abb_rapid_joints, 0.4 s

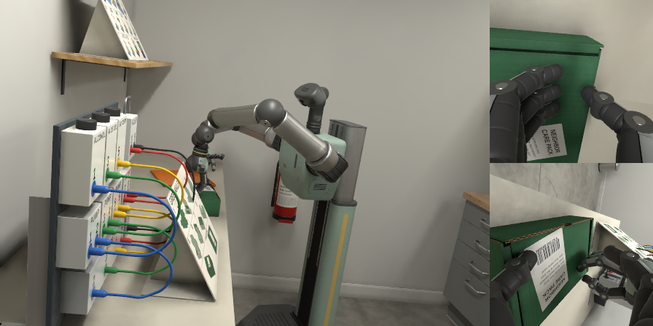R joints 105 65 -105 118 -33 40 66, 459 -92 974, -9 85 -52, -9 51 85, 72, tips 0 -47 145, 23 102 129, 0 43 147, -23 101 130. L joints 124 12 -117 93 -67 25 -12, 567 40 942, 14 0 -99, 99 -3 14, 20, tips 0 20 145, 23 -18 147, 0 -18 147, -23 -18 147. Torso joints 607. Base. Camera 913 1725 1451, -31 -93 -21, -95 29 13
T_ROB_R: MoveAbsJ [105.1,64.7,-105.4,117.5,-32.8,39.6,66.1], vmax, fine, tool0;
T_ROB_R: g_MoveTo 72.4;
T_ROB_R: Set_thumb [0.0,-47.2,144.7];
T_ROB_R: Set_index [23.0,102.5,129.0];
T_ROB_R: Set_middle [0.0,42.9,146.5];
T_ROB_R: Set_ring [-23.0,101.3,130.4];
T_ROB_L: MoveAbsJ [124.4,11.8,-117.0,92.9,-67.2,24.5,-11.8], vmax, fine, tool0;
T_ROB_L: g_MoveTo 20.2;
T_ROB_L: Set_thumb [0.0,19.9,144.9];
T_ROB_L: Set_index [23.0,-17.9,146.6];
T_ROB_L: Set_middle [0.0,-18.0,146.6];
T_ROB_L: Set_ring [-23.0,-18.1,146.6];
Set_torso [607.4];
Set_base [0.0,0.0,0.0];

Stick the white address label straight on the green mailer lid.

T_ROB_R: MoveAbsJ [102.8,65.8,-105.1,116.8,-29.5,41.4,65.5], vmax, fine, tool0;
T_ROB_R: g_MoveTo 72.9;
T_ROB_R: Set_thumb [0.0,-46.6,145.5];
T_ROB_R: Set_index [23.0,102.4,129.1];
T_ROB_R: Set_middle [0.0,43.2,146.5];
T_ROB_R: Set_ring [-23.0,102.6,129.2];
T_ROB_L: MoveAbsJ [123.1,11.4,-117.6,93.4,-66.4,22.9,-11.0], vmax, fine, tool0;
T_ROB_L: g_MoveTo 28.3;
T_ROB_L: Set_thumb [0.0,20.2,145.6];
T_ROB_L: Set_index [23.0,-26.8,149.5];
T_ROB_L: Set_middle [0.0,-25.4,149.6];
T_ROB_L: Set_ring [-23.0,-30.4,150.6];
Set_torso [606.3];
